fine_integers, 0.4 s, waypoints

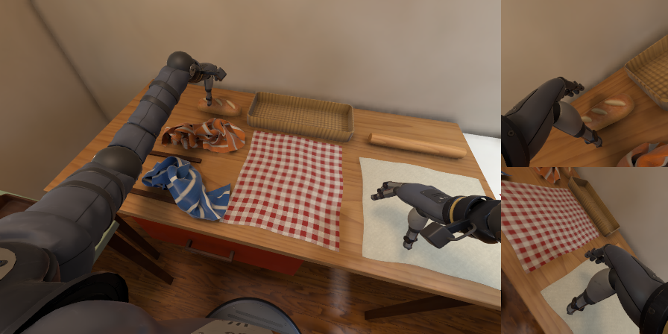R 406 -234 953, 0 0 -100, 90 44 0, 96, tips 15 -12 123, 21 106 124, 4 106 125, -13 107 122, -28 104 102. L 774 331 957, 26 1 -97, -97 -2 -26, 96, tips 15 12 123, 21 -106 124, 4 -106 125, -13 -107 122, -28 -104 102. Base. Head 15 52. Camera 123 20 1408, 60 16 -79, 26 -97 0
40635,-23386,95311,16558,26643,7,9600,1498,-1209,12305,2110,10569,12422,395,10636,12531,-1255,10674,12161,-2817,10440,10221,77389,33132,95702,-20977,20635,-2683,9600,1505,1200,12308,2110,-10569,12422,395,-10623,12529,-1255,-10690,12154,-2810,-10443,10219,0,0,0,2606,9070

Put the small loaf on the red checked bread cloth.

40636,-23397,95303,16532,26586,102,9600,1492,-1200,12307,2112,10562,12425,393,10631,12533,-1256,10666,12164,-2816,10434,10224,78239,33158,94312,-20992,20627,-2698,8771,1507,-130,12616,2108,-9817,12638,395,-10010,12528,-1255,-10390,12154,-2810,-10243,10319,0,0,5,2600,9078
